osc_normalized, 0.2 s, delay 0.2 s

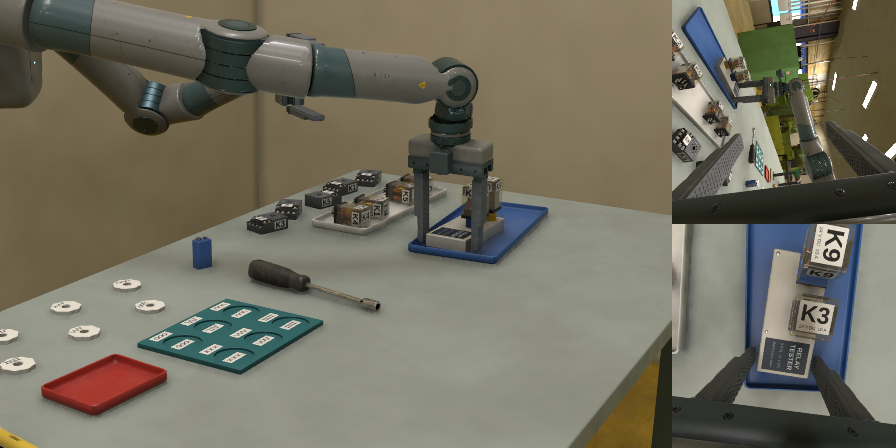R 810 -411 820, 5 7 -100, 77 -64 0, 84. L 646 -23 1018, 25 -97 0, 0 0 100, 124. Camera 343 -2063 1340, 16 95 -28, 99 -16 1

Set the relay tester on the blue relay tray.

[-0.031, -0.030, 0.249, 0.000, 0.000, 0.000, -0.32, 0.000, 0.000, 0.000, 0.000, 0.000, 0.000, -0.93]
